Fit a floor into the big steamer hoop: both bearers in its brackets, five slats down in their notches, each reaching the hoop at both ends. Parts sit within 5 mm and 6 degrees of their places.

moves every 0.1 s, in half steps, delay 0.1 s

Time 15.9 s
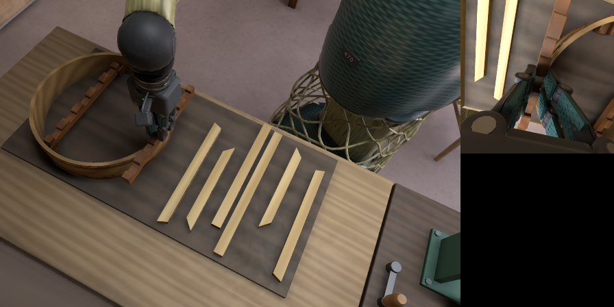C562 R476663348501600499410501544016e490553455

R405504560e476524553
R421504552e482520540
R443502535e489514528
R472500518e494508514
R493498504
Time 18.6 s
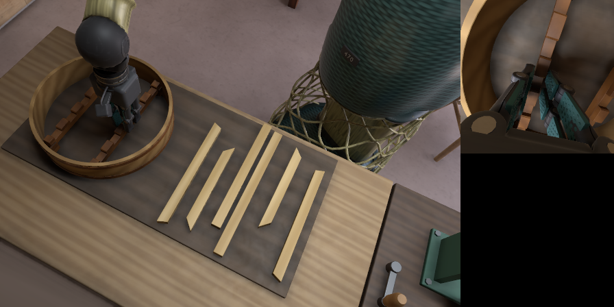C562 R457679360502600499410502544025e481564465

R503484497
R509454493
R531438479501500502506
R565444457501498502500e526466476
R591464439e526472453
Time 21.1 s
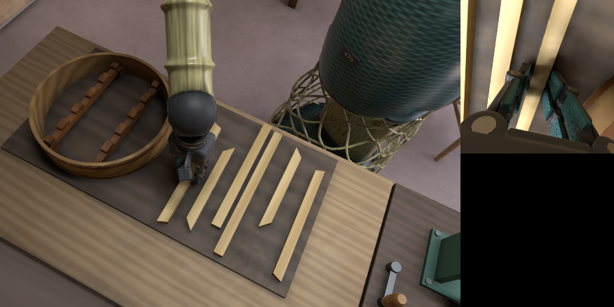C562 R496688334501600501409500542026e491560432

hold
hold
hold
R500470500
R500438500
R498408501e513466538
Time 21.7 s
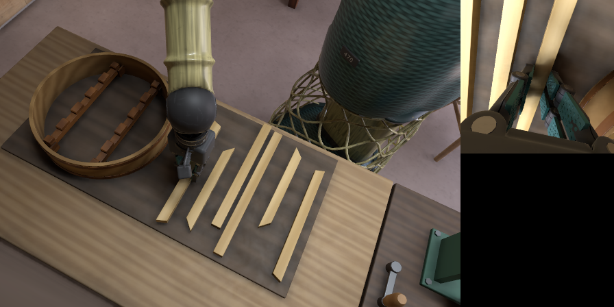C562 R496684334501600501409501542021e492559433

R491396505500502500500e513466544
R468424513500518500500e511472538
R448460521500538500500e508482529
R436488523502550499500e505490519
R434500525502554499500e503492512
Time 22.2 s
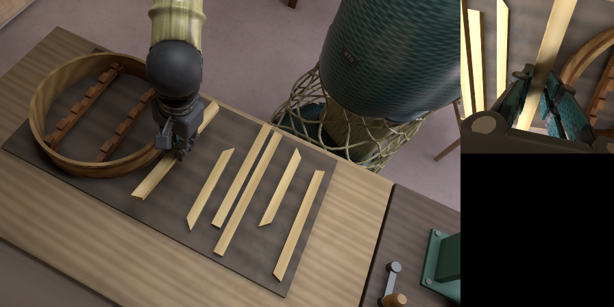C562 R486665338501600500422501563021e495551444

R434502525500554500500e505492509
R435502527501556502500e507490509
R435502527501556502500
R434502525501554502500
R434502525500554500500
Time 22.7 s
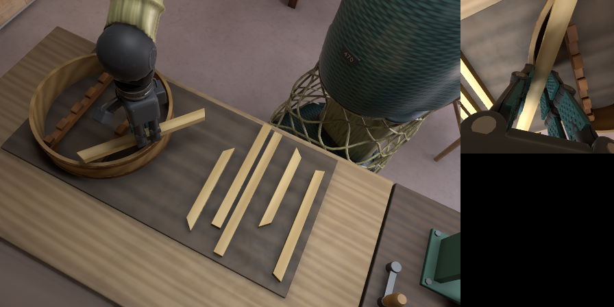C562 R469666345501600500460500592021e496549446

R434502525500556500500e500500500
R434504525501556502500e499500498
R435504527501554502500
R435502527501554502500
R436502524500554500500
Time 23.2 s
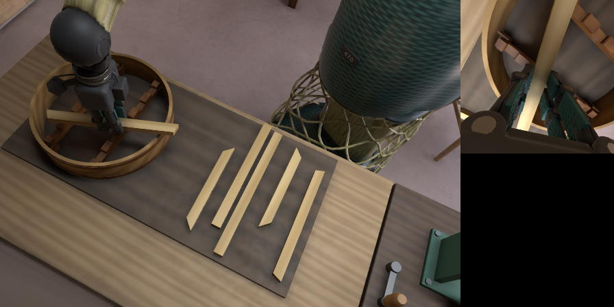C562 R449667352501600500518500598021e496549445

R440502523500546500500
R448502521501534502500e493510498
R470500513501518502500e494508500
hold
hold
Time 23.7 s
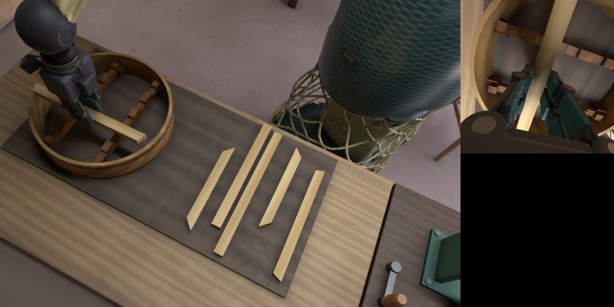C562 R438667357501600500543500590021e495551445

hold
R500500500
hold
R499506498
R499520498500502500500
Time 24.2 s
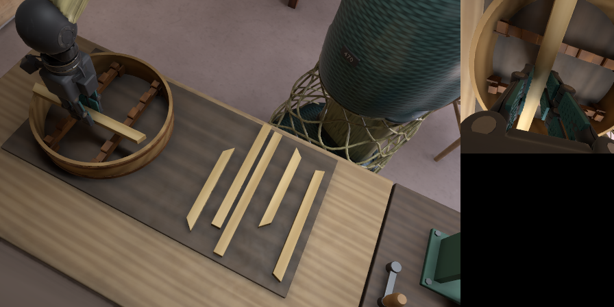C562 R438668356500600500543500590021e495550444

R499532496
R498534494
R499528496
R499520498
R500516500
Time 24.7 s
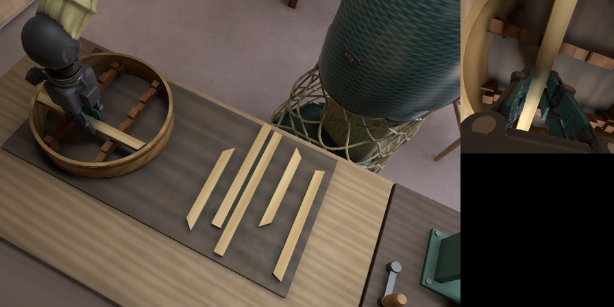C562 R437676355501600500544499590021e493554441

R502516499
R502512499
hold
R500500500
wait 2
R500500500500500500510
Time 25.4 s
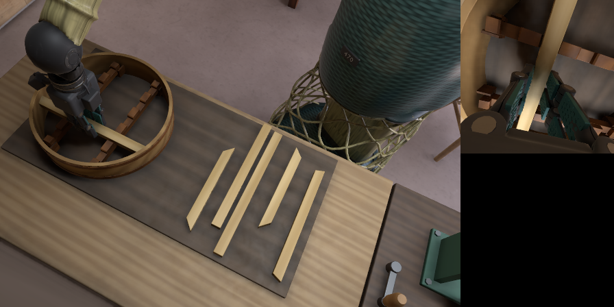C562 R437678355501600500544500590021e493555440

hold
hold
R502500499
R504484499e503494510
R509456495e511482516
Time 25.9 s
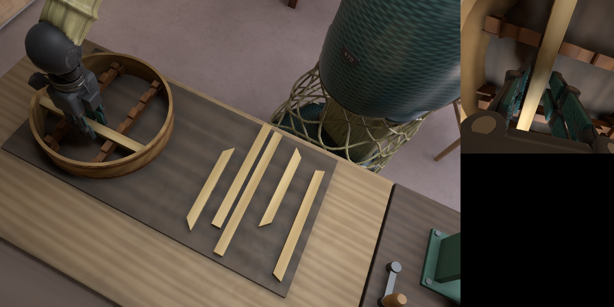C562 R437678355501600500544500590032e493555440

R526440488498490501500
R552444477500472500500
R570464470502456499500
R579484463500448500500
R581500464500444500500e502496501
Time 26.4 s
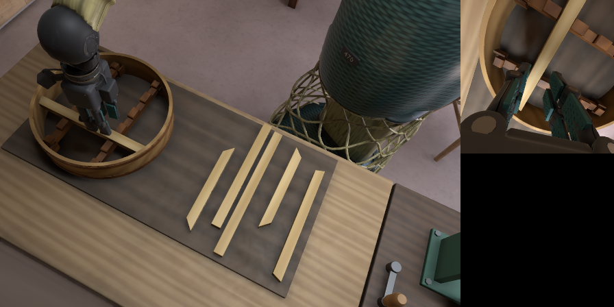C562 R450666350500600500520500598032e497548443

R581502464500442500500e498502501
R581504462499444498500e498504494
R583504462499444498500e499504490
R583506464500444500500e498506486
R581510464500444500500e497508482
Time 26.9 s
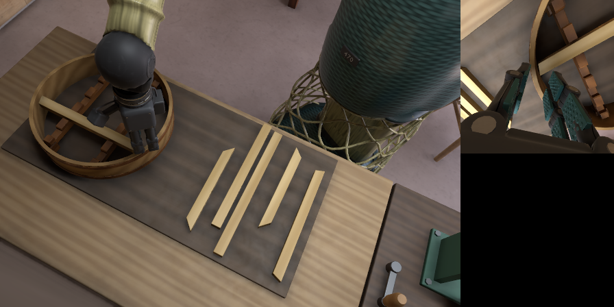C562 R475667339500600500461500592032e498548441

R579514465499444498500e496512478
R579518465499444498500e495516474
R577524465500444500500e494520471
R577530465500444500500e492524465
R572532467500452500500e494524464
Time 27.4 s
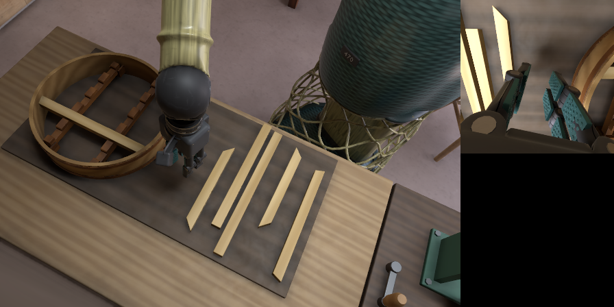C562 R495672331500600501422500563032e498551435

R563530472499462498500e498520465
R545522481499476498500e499514475
R521510492500490500500
hold
hold
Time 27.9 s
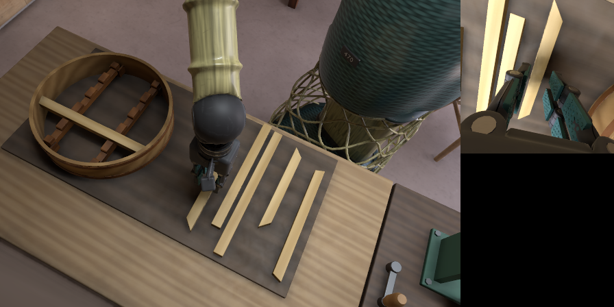C562 R507678326500600501409500542032e498555427

R498522501
R500546500
R499548498
R499534498
R500518500
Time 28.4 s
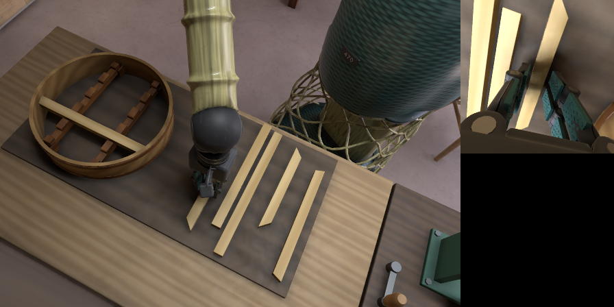C562 R506686325501600501409500542032e497558424

hold
hold
R502498501499500498468
Re493506504
R500500500
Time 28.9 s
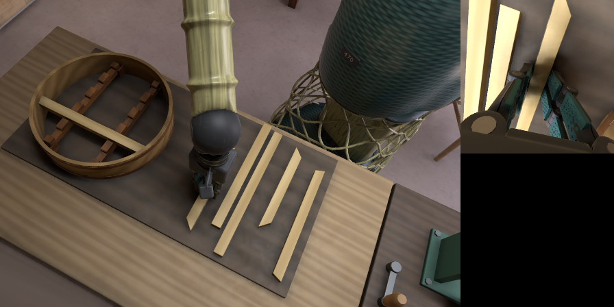C562 R507688326501600501409501542021e496559423

hold
hold
hold
R500470500
R500438500e510474526
R499404502e512464540
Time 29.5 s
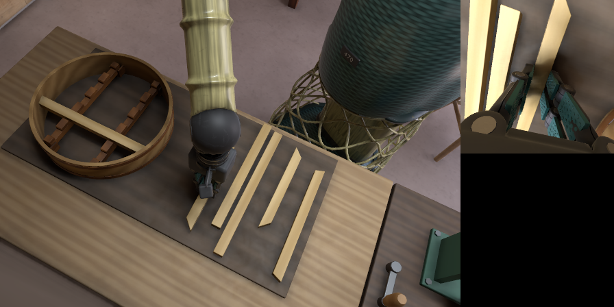C562 R506686326501600501409501542021e496558424

R491394511501504502500e512460551
R471422535500520500500
R451462562500538500500
R442488573500550500500
R440498575502556499500e504478557
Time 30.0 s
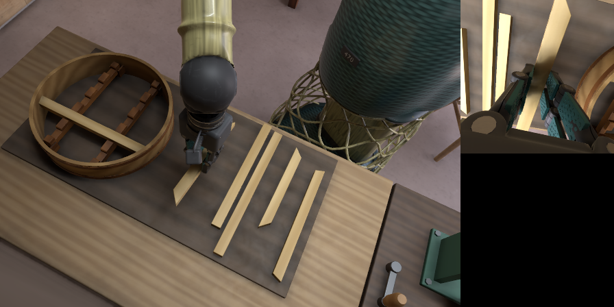C562 R500665333501600500417501555021e499548439

R442504575502556499500e503482553
R440504575502556499500e508480550
R440502575500556500500e511480547
R440502573500556500500e513480544
R440502573502556499500e512482540
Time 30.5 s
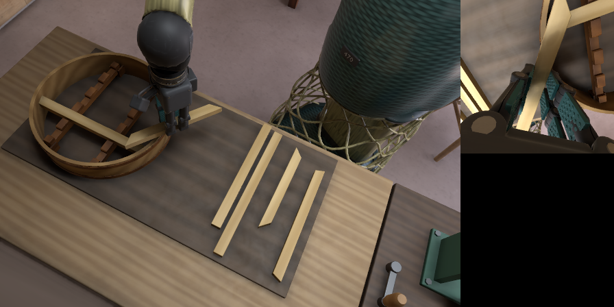C562 R483665354501600499457501590021e501542454

R442504573502556501500e512484536
R442502573502556501500
R442502575500556500500
R440502573500556500500e513488532
R442504573502554499500e510492526
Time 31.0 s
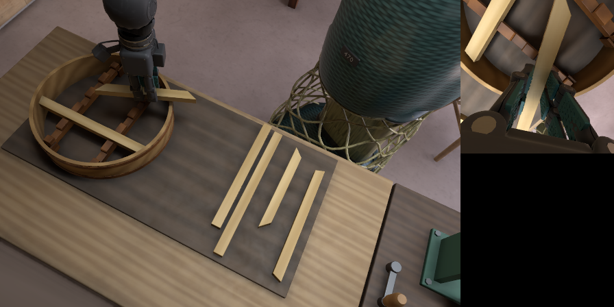C562 R467666374501600499510501600021e504538465

R448502565502544501500e507494523
R457500552502530501500
R475500530501514502500
hold
hold
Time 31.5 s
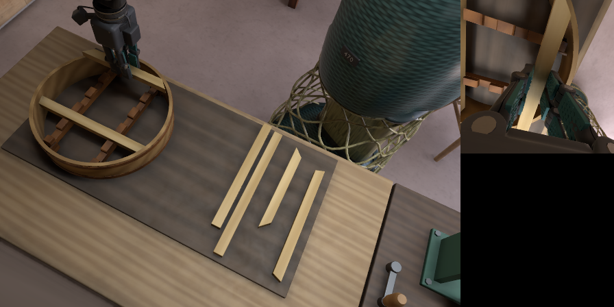C562 R454667389501600499544500590021e505537472

R501498498502500499500
hold
hold
R502516501498500501500
R505530503
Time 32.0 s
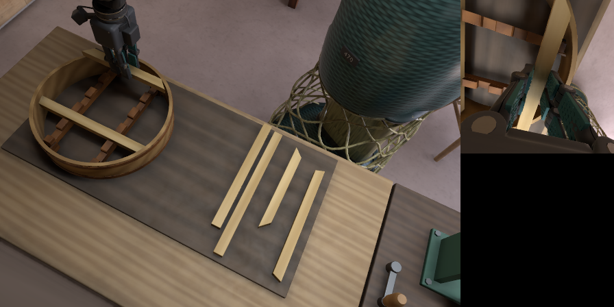C562 R454667389501600500544500590021e505537471

R503534503
R504530505
R503524503499500502500
R502518501
R502516499500500500500
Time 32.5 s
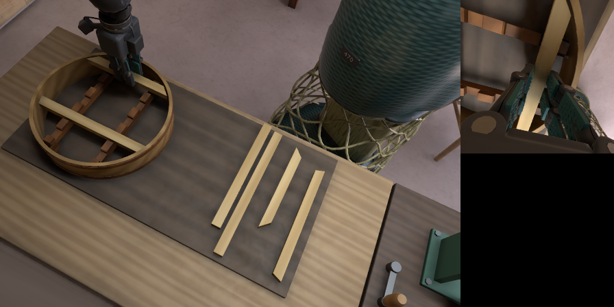C562 R454676391500600499544501590021e503539468

R500516500e487510499
hold
hold
R502502499
hold
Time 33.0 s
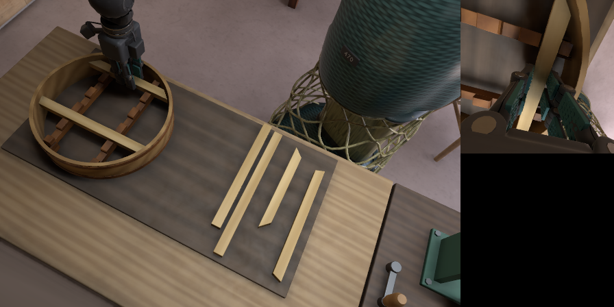C562 R454678391500600499544501590021e501540468

R502502499500500500510
hold
hold
hold
R500494500
R505472496
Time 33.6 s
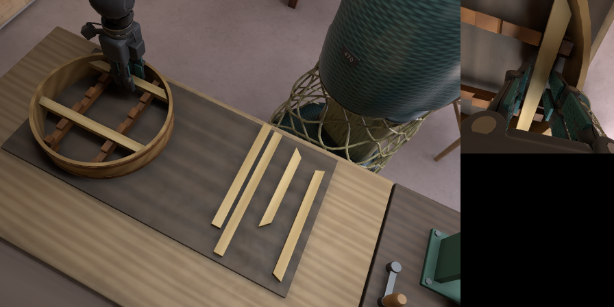C562 R455678391500600499544501590032e501540468

R516448489500498500500
R543440469500484500500
R573450448500470500500e525480499
R590474437500460500500e517488487
R597496433500452500500e508496471
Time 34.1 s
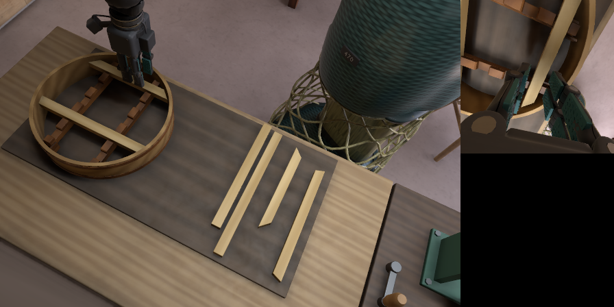C562 R466666382500600499529501596032e508534468

R601506430502448499500e501500460
R602508429501448498500e498504457
R601508430499450498500e499506452
R601510430500450500500e500508448
R601514430500448500500
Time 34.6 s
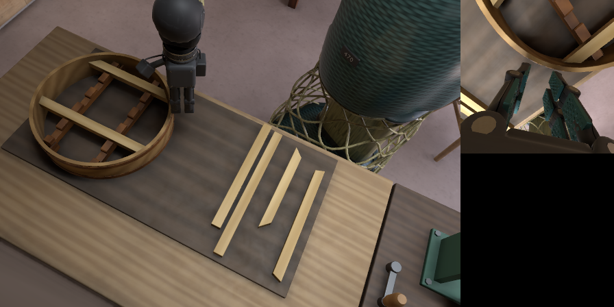C562 R491667366501600500486500599032e509534458

R601516430499448498500
R601518430499450498500e496518435
R599520430499450498500
R599520430499448498500
R599520430499448498500e505524424
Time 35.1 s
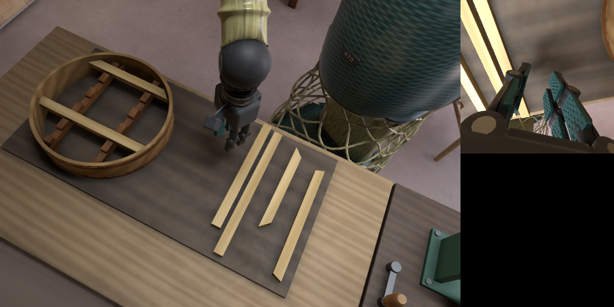C562 R522672345500600501437500578032e512539435

R599520430498450499500e505528424
R593520434498454499500e510530424
R580516444500466500500e512524434
R559512458500480500500
R531506477498490499500
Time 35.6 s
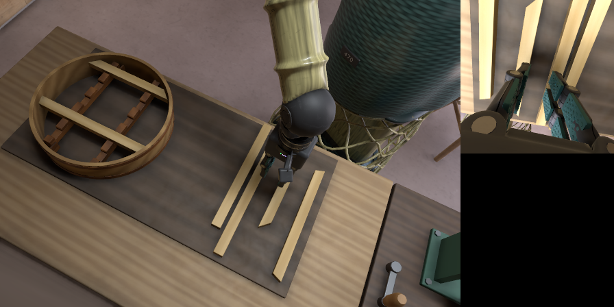C562 R546677328500600502412499547032e516545416

R509502495
hold
R500500500
hold
hold
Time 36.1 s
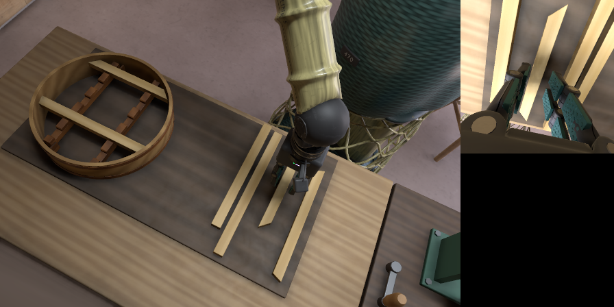C562 R549678327501600501411500545032e516545415

R500524500
R501546498500502500500
R501548498
R499536498
R499518502e497510488
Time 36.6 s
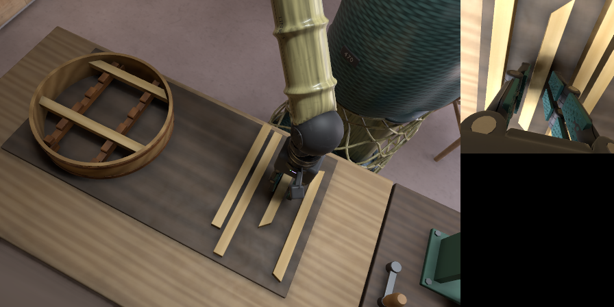C562 R549685326501600501411500545032e516548410

Re496506499
R500500500
R502500499500500500468
hold
hold
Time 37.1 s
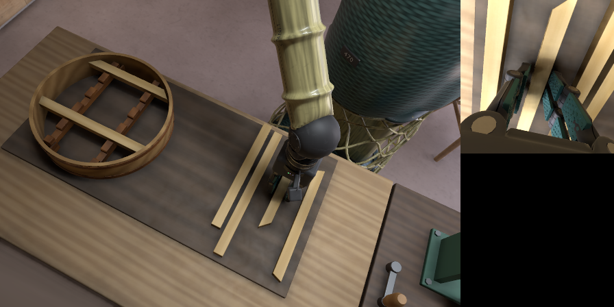C562 R549688326501600501411500546027e516549409

hold
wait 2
R498472501
R494444502
R469428507e482480553
R439424511500504500500e469486567
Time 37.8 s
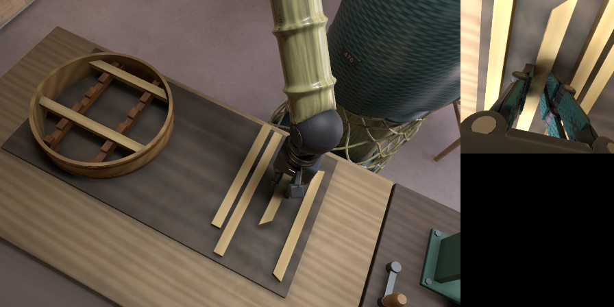C562 R547680327500600500411500545021e515545416

R413434515502520499500e470486569
R399448518502534499500e480486560
R393464518501544502500e485488550
R387478518501548502500
R385492520500550500500
